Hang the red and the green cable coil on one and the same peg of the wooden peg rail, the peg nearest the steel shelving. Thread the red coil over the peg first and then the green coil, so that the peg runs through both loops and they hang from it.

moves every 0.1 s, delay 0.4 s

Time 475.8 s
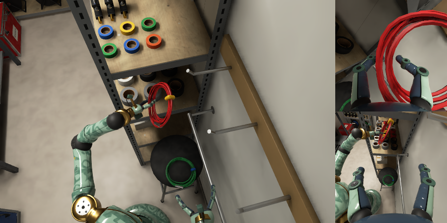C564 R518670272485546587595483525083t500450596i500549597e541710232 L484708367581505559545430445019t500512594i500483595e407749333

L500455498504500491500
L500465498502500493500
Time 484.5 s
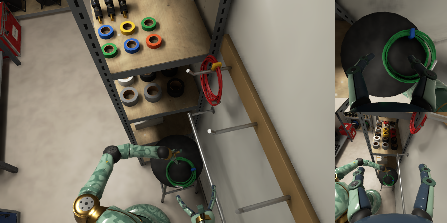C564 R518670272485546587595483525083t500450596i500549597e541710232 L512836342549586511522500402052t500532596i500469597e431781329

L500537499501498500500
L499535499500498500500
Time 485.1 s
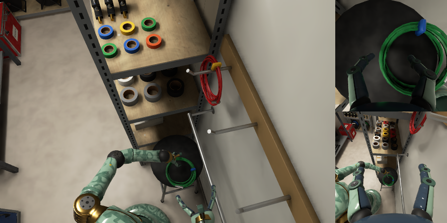C564 R518670272485546587595483525083t500450596i500549597e541710232 L513851342548587513525500403052t500532596i500469597e435787325

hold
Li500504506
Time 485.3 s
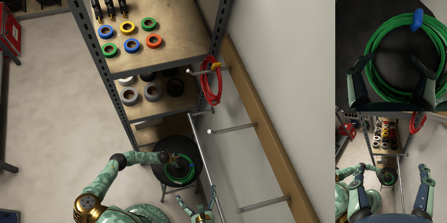C564 R518670271485546587595483525083t500450596i500549597e541710232 L513856342549586514526501403054t500532596i500467596e437790322

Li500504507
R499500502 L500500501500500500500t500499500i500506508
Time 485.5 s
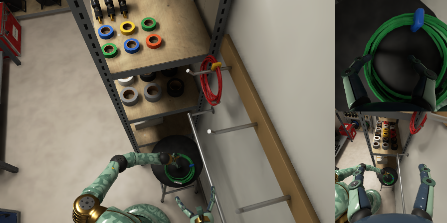C564 R518670271485546587595483525083t500450596i500549597e541710232 L514857342549586515526503403056t500532596i500465592e438791321

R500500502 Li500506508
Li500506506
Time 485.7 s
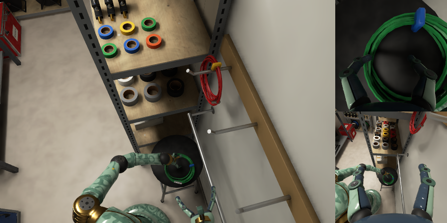C564 R518670271485546587595483525083t500450596i500549597e541711232 L514857342549586517526504403055t500532596i500466592e439791321

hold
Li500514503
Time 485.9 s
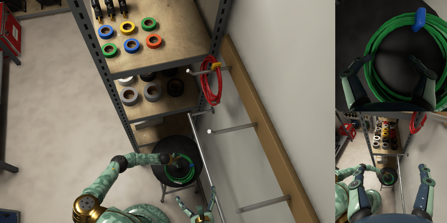C564 R518670271485546587595483525083t500450596i500549597e541711232 L513857343549586517526505404055t500532596i500467593e439791321

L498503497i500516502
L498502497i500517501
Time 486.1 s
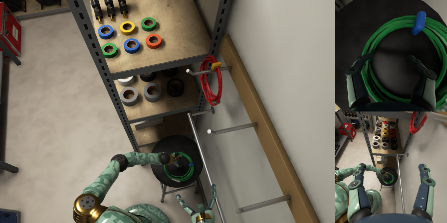C564 R519670272485547587595483525083t500450596i500549597e541711232 L514857344549585519526506404059t500531596i500461597e439791321

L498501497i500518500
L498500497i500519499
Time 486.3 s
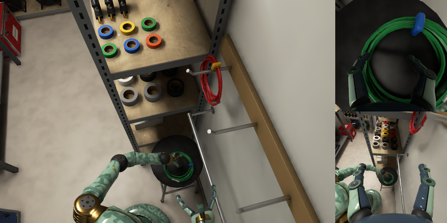C564 R518670272485546587595483525083t500450596i500549597e541711232 L514857343549585519526506404060t500531596i500461598e439791321

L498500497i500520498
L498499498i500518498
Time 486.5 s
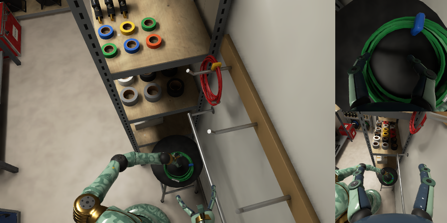C564 R518670272485546587595483525083t500450596i500549597e541711232 L514856344549585518526506404059t500531596i500462598e439791321

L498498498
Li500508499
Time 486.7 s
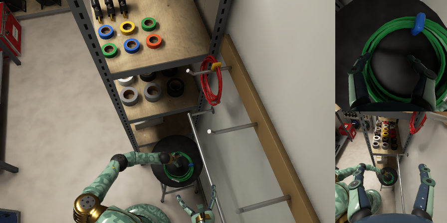C564 R518670272485546587595483525083t500450596i500549597e541711232 L514856344549585518526506404057t500531596i500463598e438791321

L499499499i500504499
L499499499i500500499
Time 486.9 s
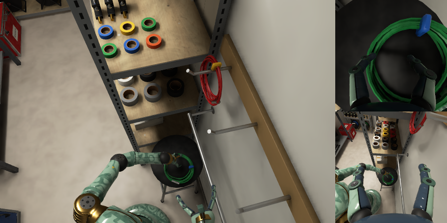C564 R518670272485546587595483525083t500450596i500549597e541710232 L514856343549585518526505403048t500531596i500472597e438791322

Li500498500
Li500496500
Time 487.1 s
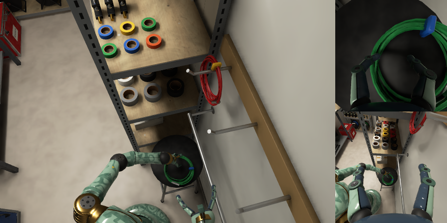C564 R518670272485546587595483525083t500450596i500549597e541710232 L514856343549586517526505403041t500531596i500479597e438790322

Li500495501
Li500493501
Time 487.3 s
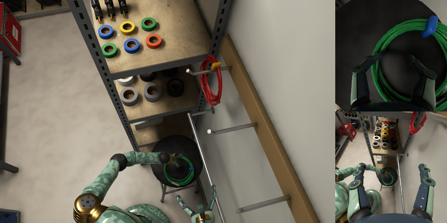C564 R518670272485546587595483525083t500450596i500549597e541710232 L514856343549586517526504403041t500531596i500480596e438790322

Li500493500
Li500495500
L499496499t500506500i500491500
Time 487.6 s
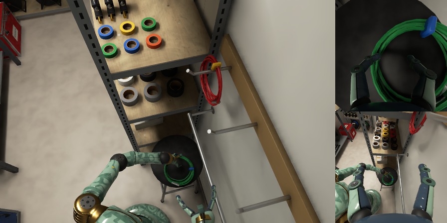C564 R518670271485546587595483525083t500450596i500549597e541710232 L514856343549586517526504403043t500531596i500477596e438790322

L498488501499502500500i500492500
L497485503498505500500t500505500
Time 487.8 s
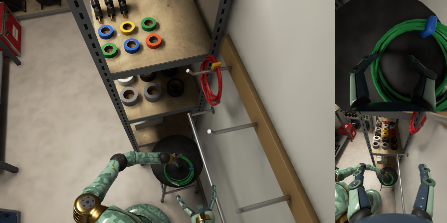C564 R518670272485546587595483525083t500450596i500549597e541710232 L514856343549586517526504403047t500531596i500473597e438790322

L494492507496509501500
L493503508496511501500
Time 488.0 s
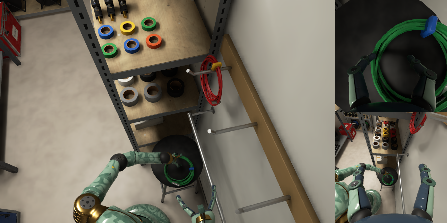C564 R518670272485546587595483525083t500450596i500549597e541710232 L514856343549586517526504403050t500531596i500470597e438790322

L496513505498507500500
L498518500
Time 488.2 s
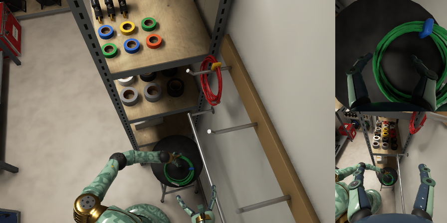C564 R518670272485546587595483525083t500450596i500549597e541710232 L513853344549586514523503403062t500537596i500464597e436788323

L499516499
L499512499
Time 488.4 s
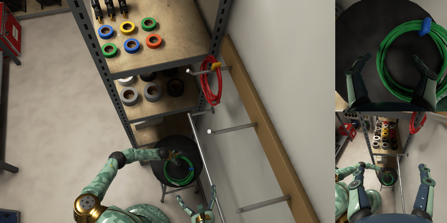C564 R518670272485546587595483525083t500450596i500549597e541710232 L512852346549587508516500401063t500537596i500463597e436788324

L499506499
hold
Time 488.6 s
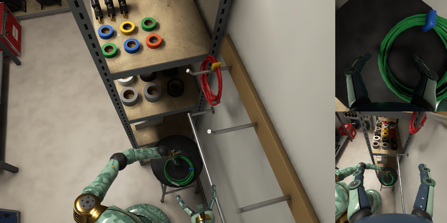C564 R518670272485546587595483525083t500450596i500549597e541710232 L512856346550587505512499401063t500537596i500463597e438789322

hold
hold
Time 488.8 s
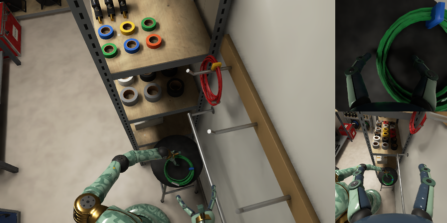C564 R518670272485546587595483525083t500450596i500549597e541710232 L512860346550587505512499401063t500537596i500463597e440791320

hold
L498499499t500494500i500505500
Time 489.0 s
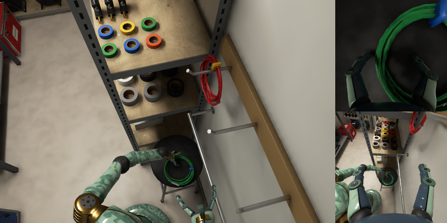C564 R518670272485546587595483525083t500450596i500549597e541710232 L512861346550587505512499401063t500537596i500463597e441792319

L498500499
Li500505500
Li500505500
Li500505500
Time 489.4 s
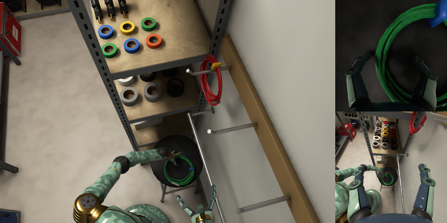C564 R518670272485546587595483525083t500450596i500549597e541710232 L512861346550587505512499401063t500537596i500463597e441792319

Lt500499500i500505500
Lt500498500i500505500
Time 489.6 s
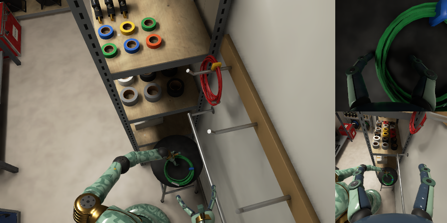C564 R518670272485546587595483525083t500450596i500549597e541710232 L512861346550587505512499401055t500532596i500467597e441793319

Lt500497500i500501500
Lt500497500i500499500
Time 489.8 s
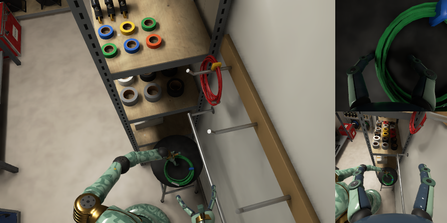C564 R518670272485546587595483525083t500450596i500549597e541710232 L512861346550587505512499401051t500532596i500469597e441793319

Lt500496500
Lt500495500
Lt500495500
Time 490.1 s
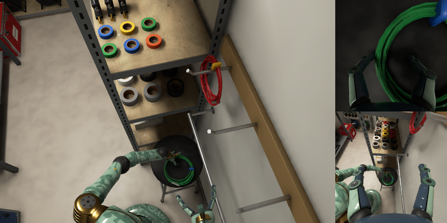C564 R518670272485546587595483525083t500450596i500549597e541710232 L512861346550587505512499401048t500531596i500472597e441793319

Lt500495500
Lt500495500
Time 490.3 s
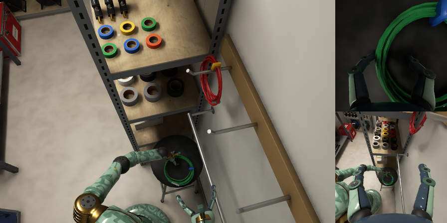C564 R518670272485546587595483525083t500450596i500549597e541710232 L512861346550587505512499401047t500528596i500471597e441793319

Lt500495500
Lt500499500i500502500
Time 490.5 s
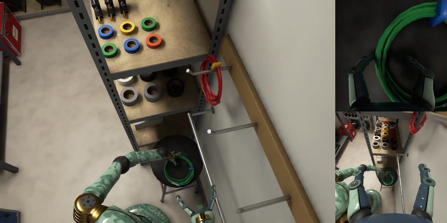C564 R518670272485546587595483525083t500450596i500549597e541710232 L512861346550587505512499401044t500525596i500471597e441793319

Lt500483494i500527493
Lt500469482i500546474
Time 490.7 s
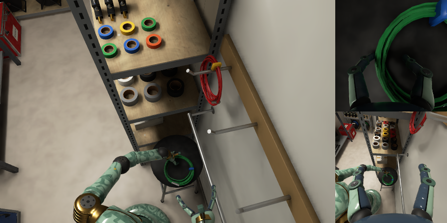C564 R518670272485546587595483525083t500450596i500549597e541710232 L512861346550587505512499401041t500522596i500471597e441793319

Lt500463471i500549458
Li500548459
L499497500500500500500t500465471i500541466
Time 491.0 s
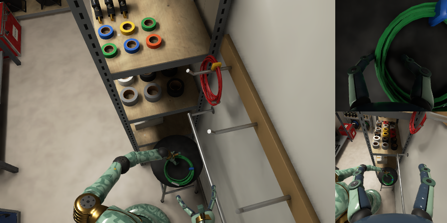C564 R518670271485546587595483525083t500450596i500549597e541710232 L512861346550587505512499401039t500521596i500471597e441793319

L499489500500500499500t500464470i500537474
L498477500i500537475
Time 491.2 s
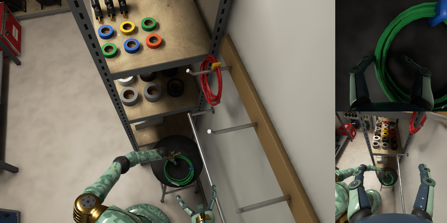C564 R518670272485546587595483525083t500450596i500549597e541710232 L512861346550587505512499401021t500515594i500483593e441793319

L495467501500499497500i500537473
L493460502499498494500
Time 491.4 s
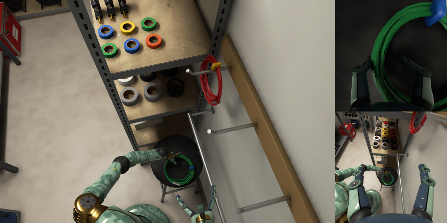C564 R518670272485546587595483525083t500450596i500549597e541710232 L512861346550587505512498401020t500516594i500486591e441793319

L490453503498497492500
L487448504498496490500
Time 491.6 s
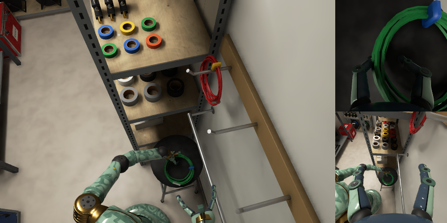C564 R519670272485546587595483525083t500450596i500549597e541710232 L512858346550586504512498401020t500516594i500486592e440792320

L485447505497495488500
L484448506496495486500
